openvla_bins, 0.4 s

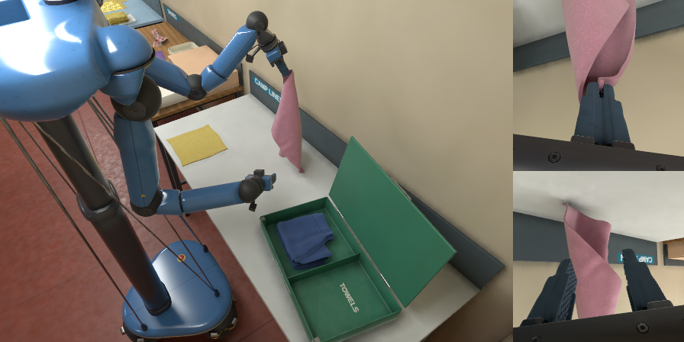R 40 24 1277, 30 -19 93, -95 -4 30, 50. L 111 -383 1257, 49 53 69, -7 -77 64, 3. Base. Camera 1111, -4 -71 -70

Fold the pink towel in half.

127 129 134 142 133 138 137 135 126 127 107 94 108 1 128 128 128
